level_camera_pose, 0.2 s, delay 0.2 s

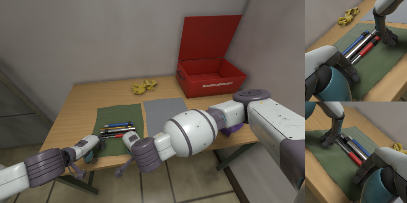R -102 597 251, -4 100 6, -48 -7 87, 42, tips 21 27 153, 30 89 154, 5 89 154. L -273 598 233, 1 100 5, -18 6 -98, 42, tips 21 -27 153, 30 -89 154, 5 -89 154. Base. Head -12 45. Camera 1420, 0 71 71, 100 0 0
R474649313496600506452493587042t500500500i500500500m500500500 L432650308501600505482506402042t500500500i500500500m500500500 B500500500 E500500

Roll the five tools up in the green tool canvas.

R474651313496600506452493587042 L432651308501600506482506402042t500499500
